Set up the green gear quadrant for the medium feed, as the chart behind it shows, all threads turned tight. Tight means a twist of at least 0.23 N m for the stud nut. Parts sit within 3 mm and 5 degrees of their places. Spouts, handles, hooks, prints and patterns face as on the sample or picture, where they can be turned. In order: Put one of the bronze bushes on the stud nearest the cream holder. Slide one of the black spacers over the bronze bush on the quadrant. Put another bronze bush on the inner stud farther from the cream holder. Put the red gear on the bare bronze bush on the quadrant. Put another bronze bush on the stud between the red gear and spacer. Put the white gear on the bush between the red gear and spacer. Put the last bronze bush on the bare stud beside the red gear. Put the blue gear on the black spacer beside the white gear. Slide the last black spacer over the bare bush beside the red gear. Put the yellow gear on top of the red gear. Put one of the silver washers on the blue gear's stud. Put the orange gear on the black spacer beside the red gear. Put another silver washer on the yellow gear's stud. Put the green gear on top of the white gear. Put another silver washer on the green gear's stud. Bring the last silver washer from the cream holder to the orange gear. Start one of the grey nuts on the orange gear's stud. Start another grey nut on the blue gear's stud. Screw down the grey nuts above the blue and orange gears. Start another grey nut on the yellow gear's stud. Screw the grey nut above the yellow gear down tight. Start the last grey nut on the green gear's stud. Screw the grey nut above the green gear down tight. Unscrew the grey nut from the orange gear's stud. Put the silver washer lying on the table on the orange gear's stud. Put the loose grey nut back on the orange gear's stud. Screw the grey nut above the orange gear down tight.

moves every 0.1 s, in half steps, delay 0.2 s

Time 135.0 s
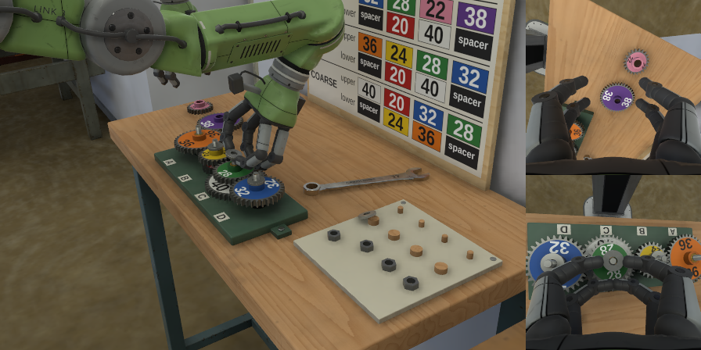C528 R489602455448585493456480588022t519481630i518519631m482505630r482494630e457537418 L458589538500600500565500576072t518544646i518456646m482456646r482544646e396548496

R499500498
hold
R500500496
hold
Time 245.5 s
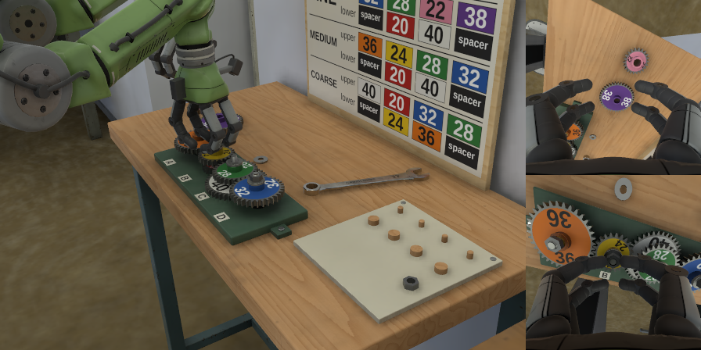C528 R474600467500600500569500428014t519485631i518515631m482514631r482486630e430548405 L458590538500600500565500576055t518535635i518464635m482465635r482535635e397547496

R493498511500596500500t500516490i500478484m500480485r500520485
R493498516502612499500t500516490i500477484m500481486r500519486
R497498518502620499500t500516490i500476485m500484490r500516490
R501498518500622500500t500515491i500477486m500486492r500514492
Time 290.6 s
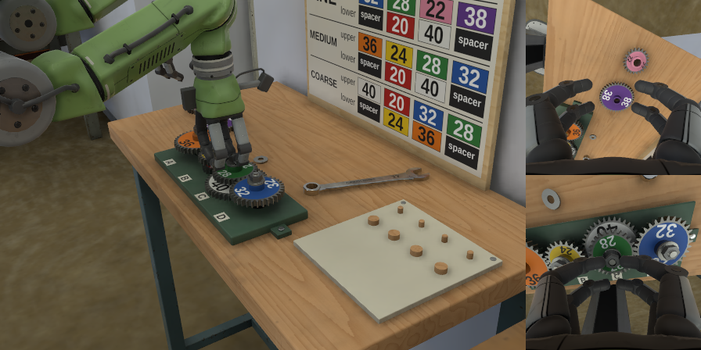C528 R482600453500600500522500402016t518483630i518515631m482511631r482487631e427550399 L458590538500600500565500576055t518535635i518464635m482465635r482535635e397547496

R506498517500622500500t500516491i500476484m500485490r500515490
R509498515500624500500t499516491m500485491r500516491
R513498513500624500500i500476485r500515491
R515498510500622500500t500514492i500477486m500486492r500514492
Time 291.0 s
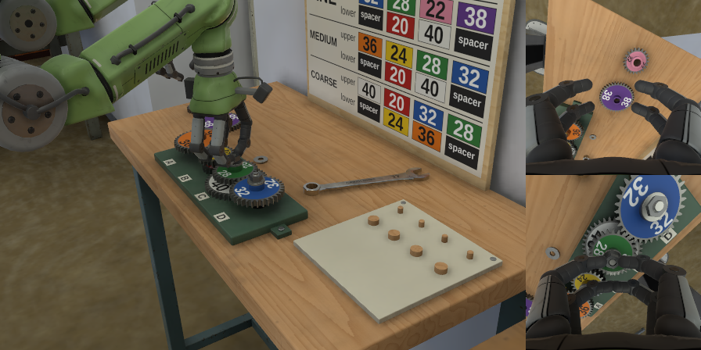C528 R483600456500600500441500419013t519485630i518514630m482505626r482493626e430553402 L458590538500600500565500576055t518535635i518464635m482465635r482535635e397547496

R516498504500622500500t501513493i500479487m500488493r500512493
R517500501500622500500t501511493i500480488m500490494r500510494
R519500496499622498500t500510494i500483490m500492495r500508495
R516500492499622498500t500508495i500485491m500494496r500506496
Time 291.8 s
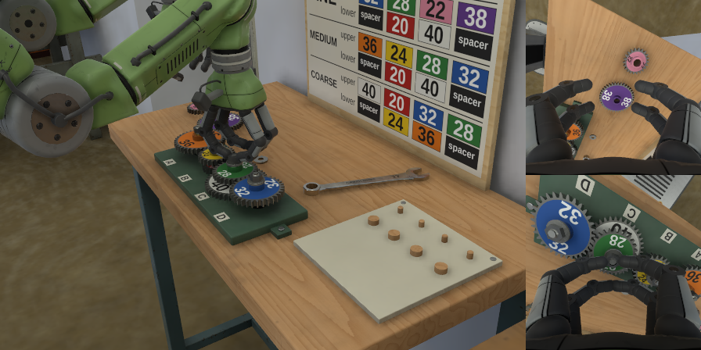C528 R489600457500600500430500571012t518486631i518514631m482505627r482493628e435557406 L458590538500600500565500576055t518535635i518464635m482465635r482535635e397547496

R502500480500622500500i500488494r500503498
R499500479499622498500t500506497
R495500480500622500500
R490500480500622500500
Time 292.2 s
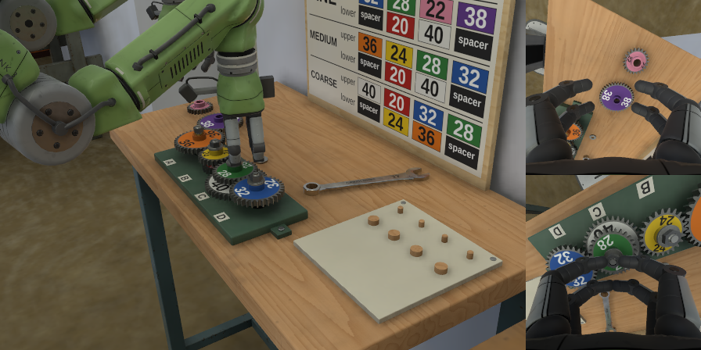C528 R491600453500600500509500600012t518486630i518514631m482505627r482493628e434559404 L458590538500600500565500576055t518535635i518464635m482465635r482535635e397547496

R487500482500622500500i500487493m500496498r500504498
R485500486500622500500
R482500490500620500500
R484500493500602500500
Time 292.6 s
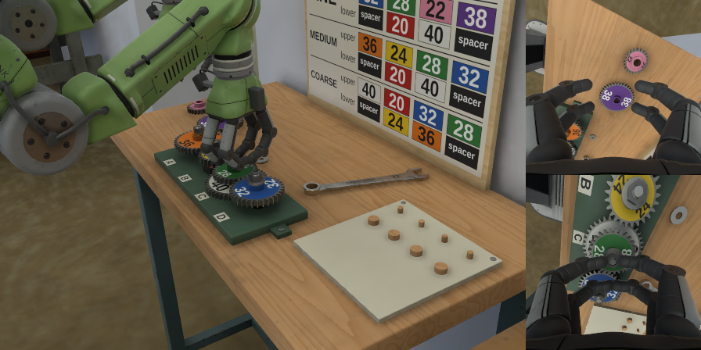C528 R489600450500600500581500558012t518486630i518514631m482505627r482493628e432561402 L458590538500600500565500576055t518535635i518464635m482465635r482535635e397547496

R486500497500578500500
R492500498500544500500
hold
hold
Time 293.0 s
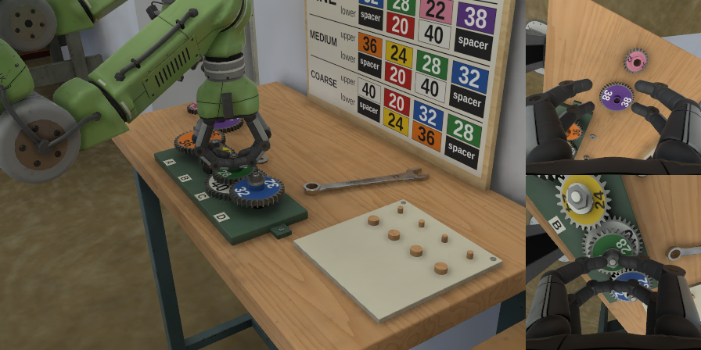C528 R486601449501600500600499496012t518485630i518514631m482505627r482493628e430562401 L458590538500600500565500576055t518535635i518464635m482465635r482535635e397547496

R499500498500500500500
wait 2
R499500498500496500500t500505497i501491495m500497498r500503498
R499500498500490500500t500502499i500497498m500499499r500501499
R502498499500476500500t500499500i500501500m500501500r500499500
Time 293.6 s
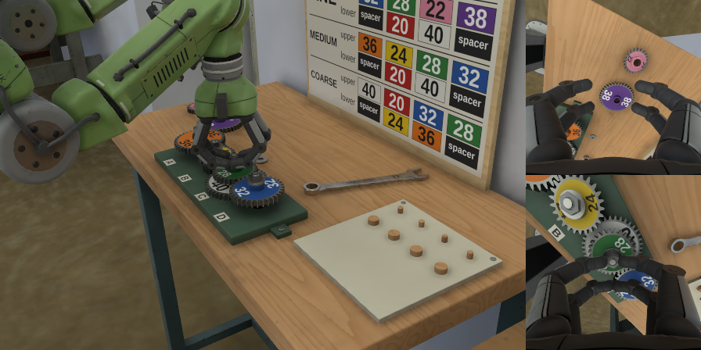C528 R486601449500600500600500494012t518485630i518514631m482505627r482493628e430562401 L458590538500600500565500576055t518535635i518464635m482465635r482535635e397547496

R506498499500458500500t500498500i500501500r500499500
R510498501500426500500t500498500i500502500m500502500r500498500
R514500503500400500500t500497500i500502500m500503500r500497500
R514500508500386500500t500495500i500505500m500507501r500493501
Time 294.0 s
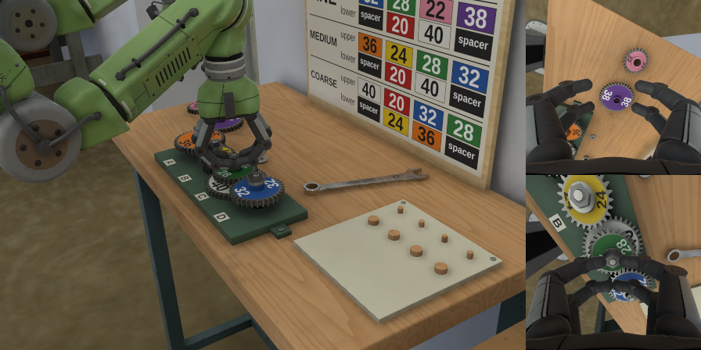C528 R487601449500600500597500524016t518483631i518516631m482506628r482491628e431562402 L458590538500600500565500576055t518535635i518464635m482465635r482535635e397547496

R512500509500382500500i500504499m500510502r500493501
R510498513500382500500t500499500i500502499m500509502r500493502
R507498515500382500500t500502500i500500499m500506502
R502498515500382500500i500499500
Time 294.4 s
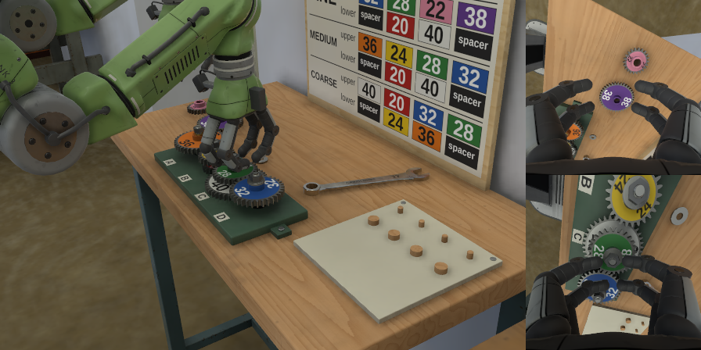C528 R490601451500600500549500587025t518479631i518520631m482515629r482484629e434560404 L458590538500600500565500576055t518535635i518464635m482465635r482535635e397547496

R498498515500382500500m500502501
R494498517502382499500
R491498517502382499500
R489500513500382500500
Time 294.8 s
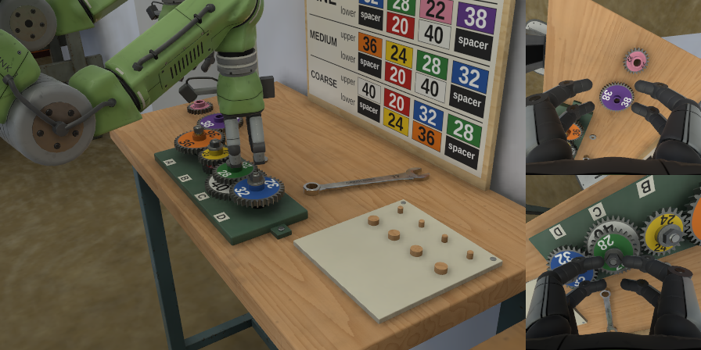C528 R491601455500600500468500595021t518481631i518519631m482518630r482482630e435558405 L458590538500600500565500576055t518535635i518464635m482465635r482535635e397547496

R486498511500382500500
R484500508500382500500
R481498504500382500500
R481500500500382500500
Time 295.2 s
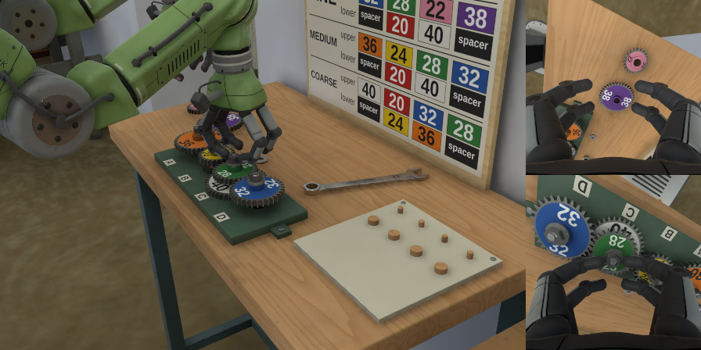C528 R488601458500600500408500540021t518481631i518519631m482518630r482482630e434556406 L458590538500600500565500576055t518535635i518464635m482465635r482535635e397547496

R480498498502382499500
R483498494502382499500
R482498490500384500500
R485500486500382500500
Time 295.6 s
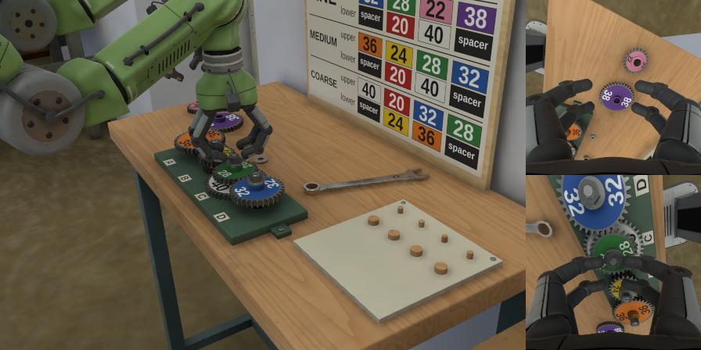C528 R485600458500600500409500458021t518481631i518519631m482518630r482482630e431554404 L458590538500600500565500576055t518535635i518464635m482465635r482535635e397547496

R488500484500382500500
R491500482500382500500
R494498483500382500500
R498500480500382500500
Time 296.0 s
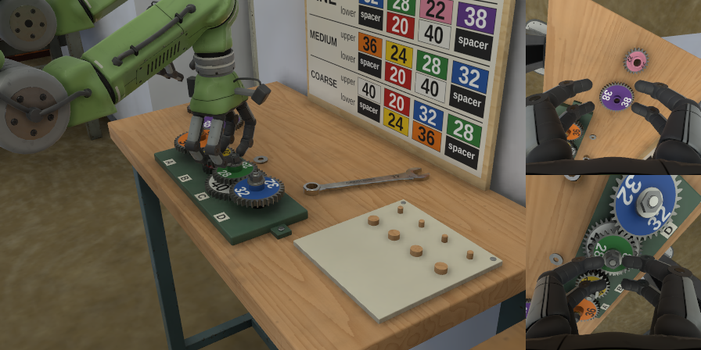C528 R482601455500600500469500405021t518481631i518519631m482518630r482482630e429552401 L458590538500600500565500576055t518535635i518464635m482465635r482535635e397547496

R502500480500386500500
R504500484500396500500
R504498488502412499500
R502498492502446499500
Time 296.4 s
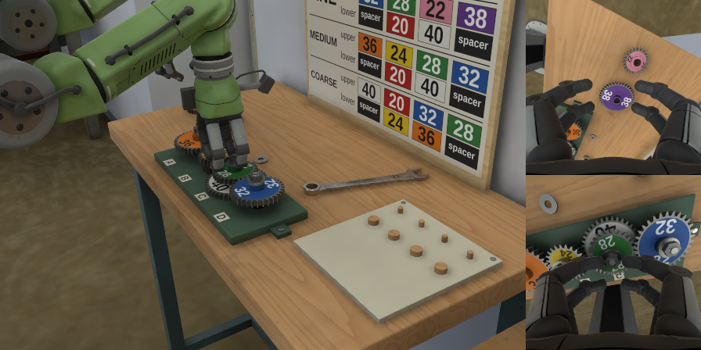C528 R482601451500600500547500412021t518481631i518519631m482518630r482482630e427549399 L458590538500600500565500576055t518535635i518464635m482465635r482535635e397547496

R500498496500478500500
hold
hold
R500500500500504500500t500503500i500497500m500498500r500502500
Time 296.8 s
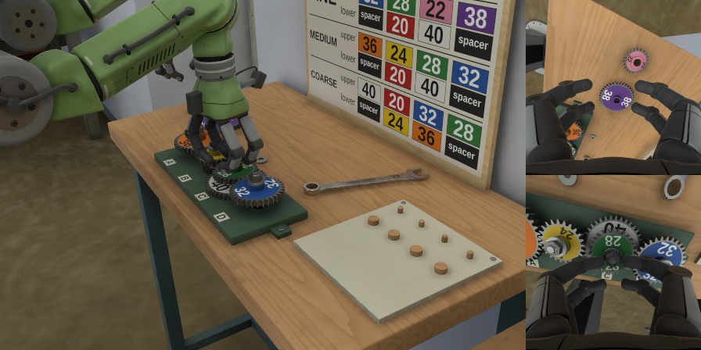C528 R483601450500600500567500426021t518481631i518519631m482518630r482482630e427548398 L458590538500600500565500576055t518535635i518464635m482465635r482535635e397547496

R498500501500508500500t500505500i500495500m500495500r500504500
R497498502500518500500t500505500i500495500
R497498502500528500500t500499500i500495500m500495500r500504500
R495500503500550500500i500500499m500495500r500504500
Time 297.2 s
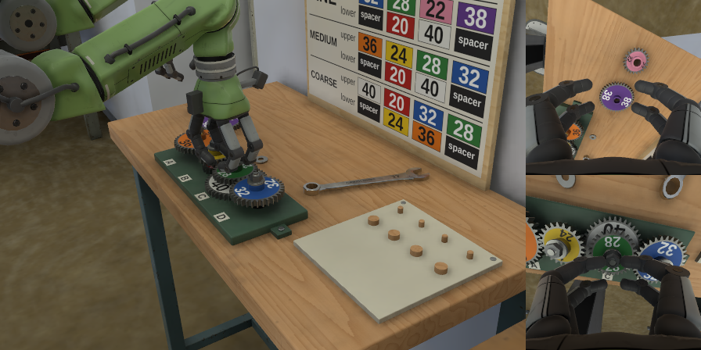C528 R483601451500600500562500422015t518485631i518516631m482515630r482485630e427548399 L458590538500600500565500576055t518535635i518464635m482465635r482535635e397547496

R493500509500572500500t500500499i500499499m500499500r500500501
R494498513500598500500t500508496i500490494m500492495r500508495
R496498516499614498500t500514493i500480488m500484489r500516489
R499498517500622500500t500517489i500474482m500478484r500522484
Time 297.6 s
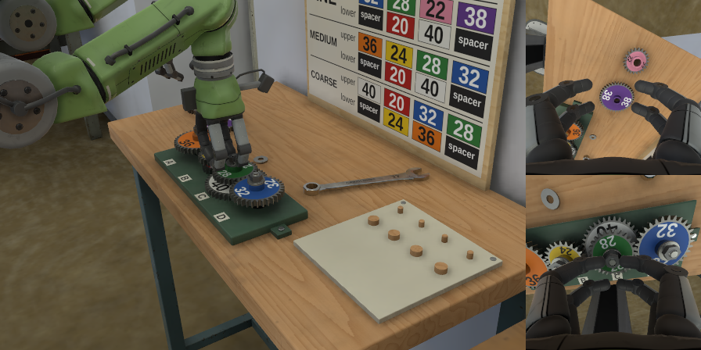C528 R482601453500600500519500402015t518484630i518515631m482511630r482488630e428550400 L458590538500600500565500576055t518535635i518464635m482465635r482535635e397547496

R503498517500624500500t500516490i500475483m500485489r500515489
R509498515500626500500t500516490m500485490r500516490
R513500513500626500500t500515491i500476485m500487492r500513493
R515500510502624499500t500514492i500478486m500488493r500512494
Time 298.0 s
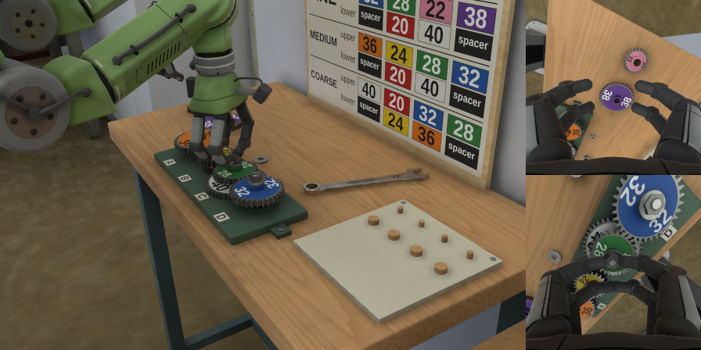C528 R483601456500600500437500423013t518485630i518514631m482505626r482494626e430553402 L458590538500600500565500576055t518535635i518464635m482465635r482535635e397547496

R516500507500624500500t500512493i500479488m500489494r500510495
R517500501500624500500t500511494i500481489m500491495r500508496
R518500499499624498500t500510494i500482490m500492496r500507496
R517500494499624498500t500509495i500483491m500494496r500506497
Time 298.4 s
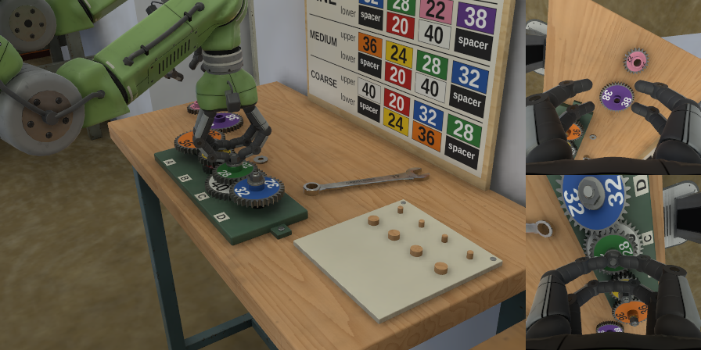C528 R486600458499600500400499500013t518486631i518514631m482505627r482494627e433555405 L458590538500600500565500576055t518535635i518464635m482465635r482535635e397547496

R517500490500624500500i500484492m500494497r500505498
R514500485500624500500t501508496i500485492m500495497
R510500482500624500500i500486493r500504498
R507500480500626500500t501507496m500496497
